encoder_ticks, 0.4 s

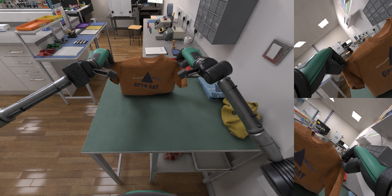R joints 27 31 -21 112 18 -46 22, 606 -152 1141, 64 17 -75, 73 20 66, 0, tips 15 48 121, 20 61 126, 3 56 124, -12 52 122, -28 54 109. L joints 47 54 -50 114 5 -45 63, 603 168 1139, 65 -11 -75, -74 12 -66, 0, tips 14 -45 123, 21 -50 125, 3 -52 126, -13 -47 122, -27 -49 110. Torso joints 367. Base. Head 0 44. Camera 93 0 1427, 70 0 -71, 0 -100 0
2355,2402,1812,3318,2248,1529,2297,0,15,48,121,20,61,126,3,56,124,-12,52,122,-28,54,109,2577,2659,1474,3341,2109,1535,2761,0,14,-45,123,21,-50,125,3,-52,126,-13,-47,122,-27,-49,110,367,0,0,2048,2048,2548

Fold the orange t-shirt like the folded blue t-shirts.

2237,2430,1833,3406,2209,1527,2330,0,19,67,111,20,40,118,4,51,122,-12,52,122,-28,54,109,2486,2709,1483,3425,2050,1513,2816,0,19,-73,108,19,-33,117,5,-41,120,-13,-47,122,-27,-49,110,367,0,0,2048,2048,2548
